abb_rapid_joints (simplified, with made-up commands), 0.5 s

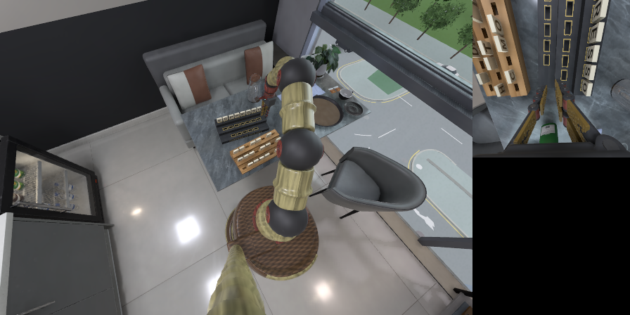R joints 21 43 25 66 0 45 63, 691 -256 151, 1 -1 -100, 99 11 1, 19. Torso joints 255. Base. Camera 39 169 1018, 41 -13 -90, -31 -95 0
MoveAbsJ [21.2,42.5,25.0,66.4,-0.1,45.1,62.8], v10, fine, tool0;
g_MoveTo 19.0;
Set_torso [255.3];
Set_base [0.0,0.0,0.0];

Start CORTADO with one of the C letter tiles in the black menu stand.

MoveAbsJ [24.7,30.2,33.3,82.5,0.1,33.7,54.0], v300, fine, tool0;
